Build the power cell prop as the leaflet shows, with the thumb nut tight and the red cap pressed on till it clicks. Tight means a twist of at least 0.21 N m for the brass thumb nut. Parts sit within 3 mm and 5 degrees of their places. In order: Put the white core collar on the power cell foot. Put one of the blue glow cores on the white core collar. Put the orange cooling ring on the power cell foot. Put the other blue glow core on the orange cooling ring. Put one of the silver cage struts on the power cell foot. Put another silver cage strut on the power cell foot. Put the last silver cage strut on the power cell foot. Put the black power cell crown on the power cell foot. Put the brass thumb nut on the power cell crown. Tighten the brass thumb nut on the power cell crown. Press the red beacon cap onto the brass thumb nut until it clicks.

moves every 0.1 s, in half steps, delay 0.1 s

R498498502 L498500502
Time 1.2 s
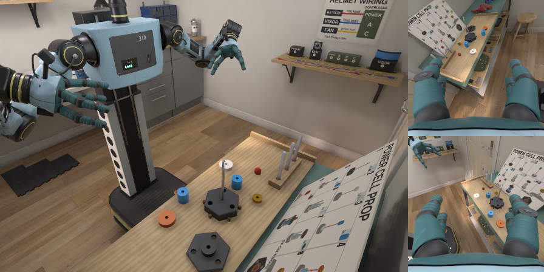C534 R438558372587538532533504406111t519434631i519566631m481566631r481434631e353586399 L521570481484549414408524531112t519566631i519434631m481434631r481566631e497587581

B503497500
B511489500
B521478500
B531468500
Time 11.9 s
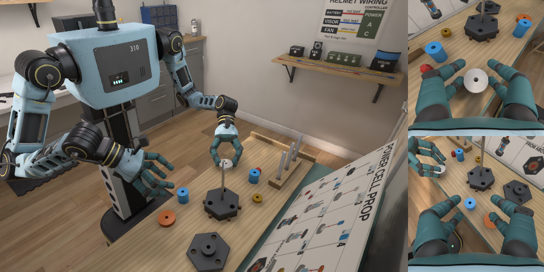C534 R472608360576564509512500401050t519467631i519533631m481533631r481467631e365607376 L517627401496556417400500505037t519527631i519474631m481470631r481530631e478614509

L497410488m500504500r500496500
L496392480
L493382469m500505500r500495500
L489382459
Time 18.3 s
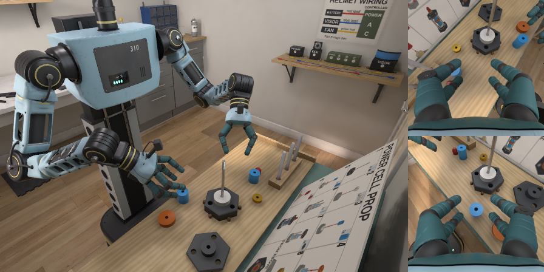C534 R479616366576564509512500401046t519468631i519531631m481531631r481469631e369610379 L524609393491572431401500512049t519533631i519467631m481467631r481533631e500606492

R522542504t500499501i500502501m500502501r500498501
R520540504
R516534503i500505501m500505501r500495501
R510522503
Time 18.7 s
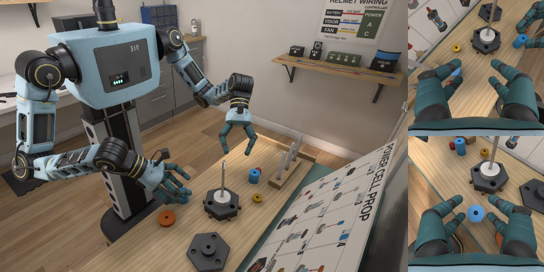C534 R483624366576564509512500401043t519470631i519529631m481529631r481471631e371611381 L524609393491572431401500512049t519533631i519467631m481467631r481533631e500606492

hold
hold
hold
Rt500506500i500495500m500495500r500505500
hold
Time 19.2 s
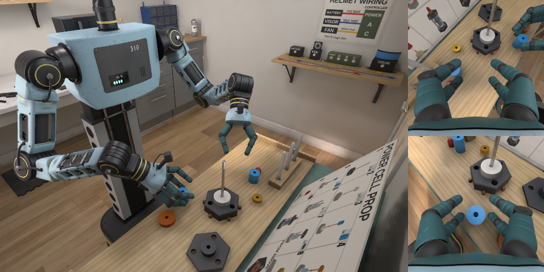C534 R484626366576564509512500401044t519469631i519530631m481530631r481470631e371611382 L524609393491572431401500512049t519533631i519467631m481467631r481533631e500606492

Rt500506500i500495500m500495500r500505500
Rt500506500i500495500m500495500r500505500
Ri500495500m500495500r500505500
Rt500505498i500493498m500493498r500507498
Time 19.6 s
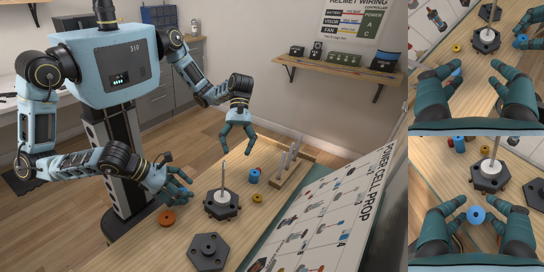C534 R484626366576564509512500401030t519478632i519524631m481525631r481475631e371611382 L524609393491572431401500512049t519533631i519467631m481467631r481533631e500606492

Rt500509497i500486496m500486496r500514496
Rt500499500i500499500m500497500r500503500
Rt500497501m500497500r500503500
R498484502
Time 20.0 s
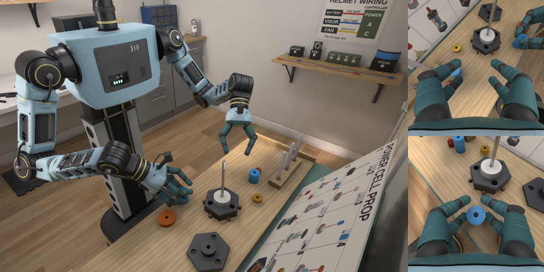C534 R484626366576564509512500401018t519482630i519517630m481523631r481476631e371611382 L524609393491572431401500512049t519533631i519467631m481467631r481533631e500606492

R500468502r500504500
R500440500m500495499r500505499
R502418498
R506398497m500494499r500506499
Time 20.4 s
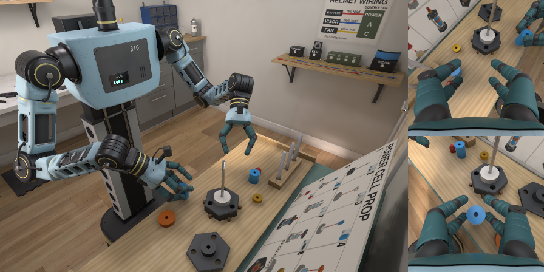C534 R484619366576564509512500401025t519479631i519520631m481523632r481477632e373611381 L524609393491572431401500512049t519533631i519467631m481467631r481533631e500606492

R510388497
R515382493m500494499r500507499
R519382492m500493498r500507498
R529384488
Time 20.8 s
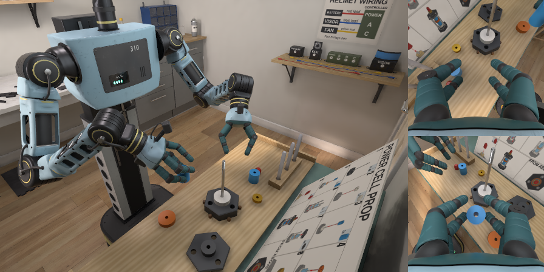C534 R486600365576564509512500401025t519479631i519521631m481523632r481477632e381609373 L524609393491572431401500512049t519533631i519467631m481467631r481533631e500606492

R539392485m500492498r500507498
R554412481r500508498
R564434481m500492498
R562462483m500491498r500508497
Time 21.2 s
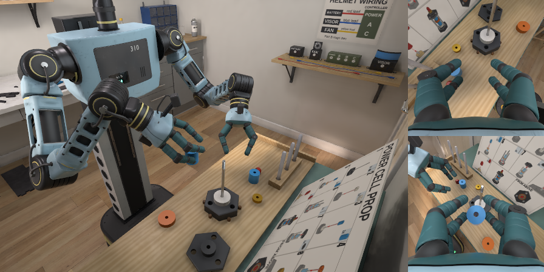C534 R494583362576565509512500401025t519479631i519521631m481523632r481477632e397603364 L524609393491572431401500512049t519533631i519467631m481467631r481533631e500606492

R549484488r500509497
R529496494
Rm500490497
hold
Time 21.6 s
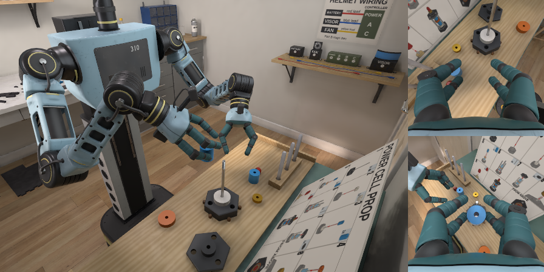C534 R502579360576565509512500401025t519479631i519521631m481523632r481478631e407598362 L524609393491572431401500512049t519533631i519467631m481467631r481533631e500606492

Rm500489497r500509497
Rr500510497
R502500500m500489497
R514500503
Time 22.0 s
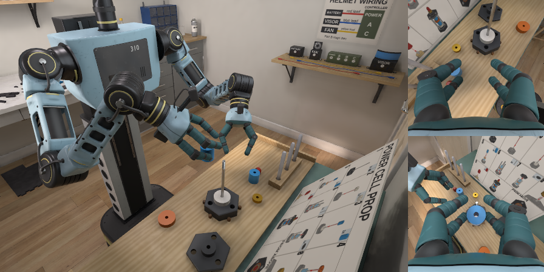C534 R502579360576564509512500401025t519479631i519521631m481523632r481478631e407598362 L524609393491572431401500512049t519533631i519467631m481467631r481533631e500606492

R528502504m500488496r500511497
R544504506
R550506506m500487496
R542510506
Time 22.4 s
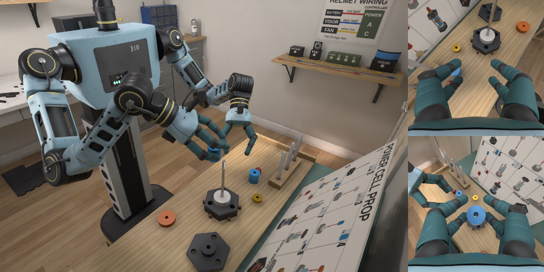C534 R508580360576565509512500401025t519479631i519521631m481523631r481477631e410597363 L524609393491572431401500512049t519533631i519467631m481467631r481533631e500606492

R526514506r500512497
R512518503m500487496
R502522502
R500536502m500486496r500513497
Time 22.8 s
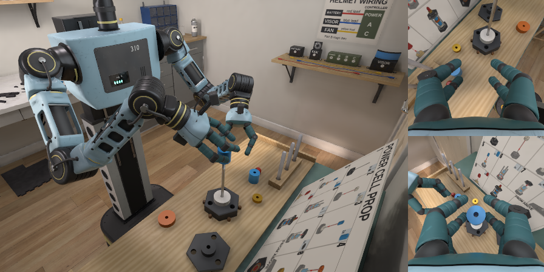C534 R513583361576564509512500401025t519479631i519521631m481523631r481477631e413596364 L524609393491572431401500512049t519533631i519467631m481467631r481533631e500606492

R498552502
R498572500
R498586500r500514496
R498596500m500485495
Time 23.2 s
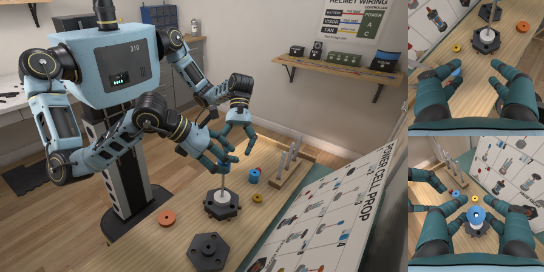C534 R513593361576564509512500401025t519479631i519521631m481522631r481477632e409600366 L524609393491572431401500512049t519533631i519467631m481467631r481533631e500606492

R498596502
R498588502
R498574502
R498554502m500484495r500515495
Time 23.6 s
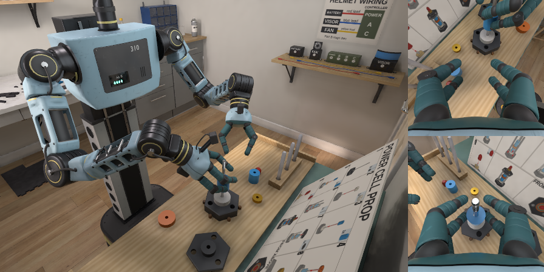C534 R513609361576564509512500401025t519479631i519521631m481522631r481477632e403605370 L524609393491572431401500512049t519533631i519467631m481467631r481533631e500606492

R498538502t500493500i500507500m500490496r500509496
R498520502t500490500i500510500m500495497r500504497
Rm500497497r500503497
Rm500498498r500502498
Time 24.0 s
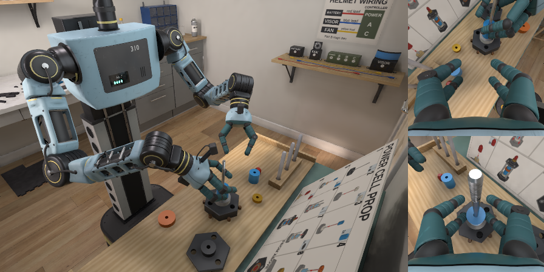C534 R513615361576564509512500401039t519472631i519527631m481523630r481477630e401607372 L524609393491572431401500512049t519533631i519467631m481467631r481533631e500606492

Rm500499499r500501499
Rm500500499r500499500
Rm500501500r500498500
Rm500502500r500497500
Rm500503501r500496501
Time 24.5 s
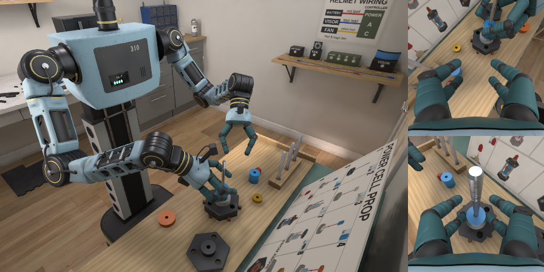C534 R513616361576564509512500401045t519469631i519530631m481524629r481475630e401607372 L524609393491572431401500512049t519533631i519467631m481467631r481533631e500606492

Rm500505501r500495501
Rm500505501
Rm500504501
R496498500t500494500i500506500m500508501r500493501
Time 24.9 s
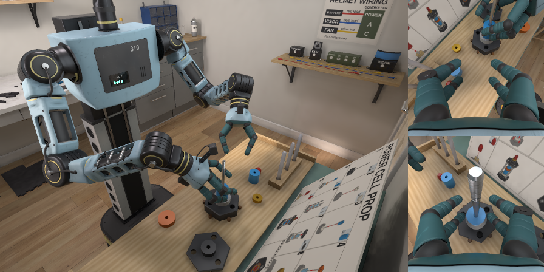C534 R513615361576564509512500401045t519469631i519530631m481529630r481470631e401607372 L524609393491572431401500512049t519533631i519467631m481467631r481533631e500606492

R486492499t500491500i500510500m500511500r500490500
R472484496i500509500m500509500r500491500
R449474492500502502500e465498483
R427470486499504506500t500498500
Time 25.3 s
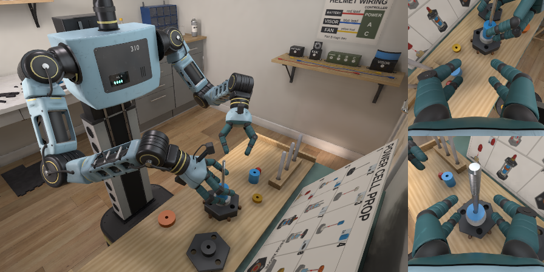C534 R510614360576564509511500401061t519461631i519539631m481538631r481462631e399607372 L524609393491572431401500512049t519533631i519467631m481467631r481533631e500606492

R407470480499506510500
R398474477499508512500
R392482473499510512500
R390490470499510514500
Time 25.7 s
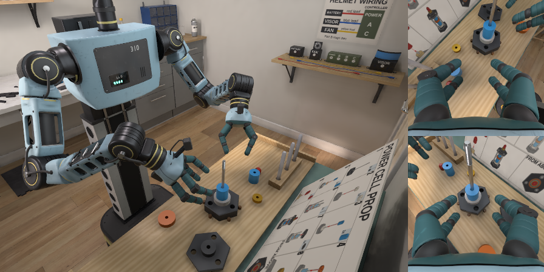C534 R494609356573568505507500400063t519460631i519540631m481540631r481460631e389607369 L524609393491572431401500512049t519533631i519467631m481467631r481533631e500606492

R390502468499510514500
R394512469499510514500
R412530472499510512500
R436542478
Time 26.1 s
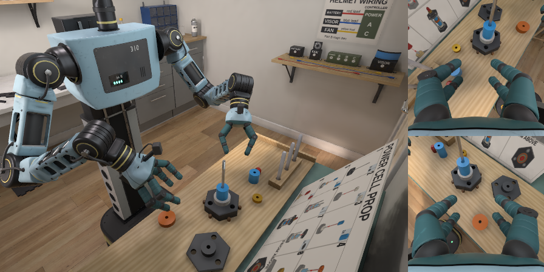C534 R475610351568573500501500400063t519460631i519540631m481540631r481460631e374605368 L524609393491572431401500512049t519533631i519467631m481467631r481533631e500606492

R465548485499504506500
R487542493
R500528498
hold
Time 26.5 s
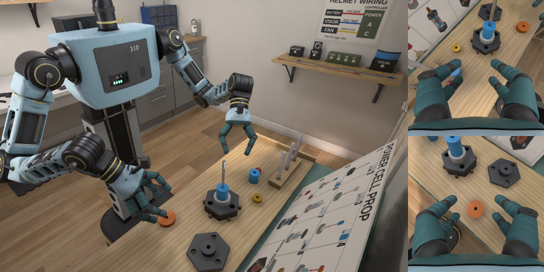C534 R469618348566575499498500400063t519460631i519540631m481540631r481460631e366605371 L524609393491572431401500512049t519533631i519467631m481467631r481533631e500606492

hold
hold
R504510502t500501500i500499500m500499500r500501500
R510524503t500505500i500492500m500492500r500508500
R516536503t500501500i500499500m500499500r500501500
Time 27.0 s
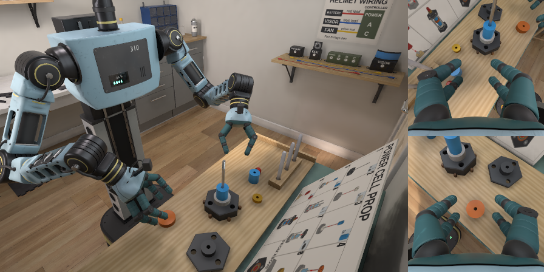C534 R470619348566576499498499400063t519460631i519540631m481540631r481460631e366605372 L524609393491572431401500512049t519533631i519467631m481467631r481533631e500606492

R518542504t500507499i500490499m500490499r500510499
R520538504t500499500i500501500m500502500r500498500
R516534501t500499500i500502500
R510520501
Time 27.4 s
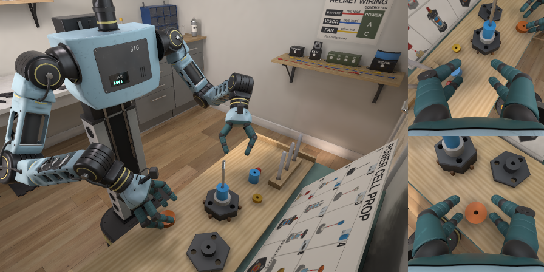C534 R473626348565576499498500400052t519465631i519533631m481533631r481467631e368606373 L524609393491572431401500512049t519533631i519467631m481467631r481533631e500606492

hold
R500502502
hold
hold
Rt500505500i500495500m500495500r500505500
